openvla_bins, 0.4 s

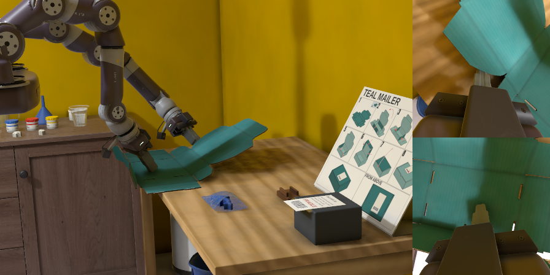R -165 88 2086, 47 73 49, 59 15 -80, 0. L -24 26 2311, 63 71 -33, -61 19 -77, 0. Base. Camera 1322, -4 -98 -21

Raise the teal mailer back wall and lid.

128 128 128 128 128 128 1 104 102 116 128 149 131 0 128 128 128
